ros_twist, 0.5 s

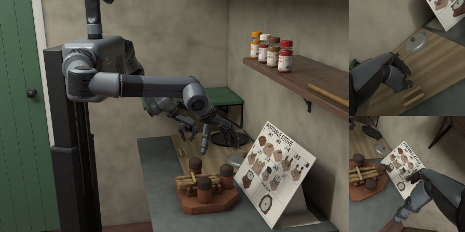R 630 -292 315, 0 0 -100, 58 81 0, 96, tips 17 -13 122, 29 106 123, 6 107 125, -18 107 121. L 370 272 112, 0 0 -100, -91 -42 0, 15, tips 17 -31 124, 25 -62 125, 6 -62 125, -13 -40 67. Base. Camera 888 -1569 845, -29 91 -31, 96 29 -3

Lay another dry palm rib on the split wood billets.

right_twist: {linear: {x: 0.000, y: 0.000, z: 0.000}, angular: {x: 0.00, y: 0.00, z: 0.00}}
right_gripper: {position: 0.096}
right_thumb: {thumb_x: 0.000, thumb_y: 0.000, thumb_z: 0.000}
right_index: {index_x: 0.000, index_y: 0.000, index_z: 0.000}
right_middle: {middle_x: 0.000, middle_y: 0.000, middle_z: 0.000}
right_ring: {ring_x: 0.000, ring_y: 0.000, ring_z: 0.000}
left_twist: {linear: {x: -0.042, y: 0.073, z: -0.115}, angular: {x: 0.00, y: 0.00, z: 0.00}}
left_gripper: {position: 0.015}
left_thumb: {thumb_x: 0.000, thumb_y: 0.000, thumb_z: 0.000}
left_index: {index_x: 0.000, index_y: 0.000, index_z: 0.000}
left_middle: {middle_x: 0.000, middle_y: 0.000, middle_z: 0.000}
left_ring: {ring_x: 0.000, ring_y: 0.000, ring_z: 0.000}
cmd_vel: {linear: {x: 0.000, y: 0.000}, angular: {z: 0.000}}
